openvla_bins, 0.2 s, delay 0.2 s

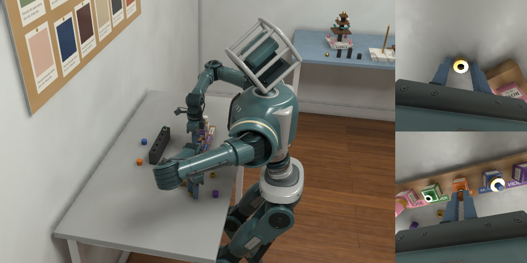R -12 43 1983, 1 84 54, 22 -53 82, 11. L -19 253 1823, 1 85 53, -45 -47 76, 40. Base. Camera 1208, 0 -84 -54

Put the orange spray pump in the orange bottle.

128 129 128 128 128 128 0 128 128 128 128 128 128 93 128 128 128
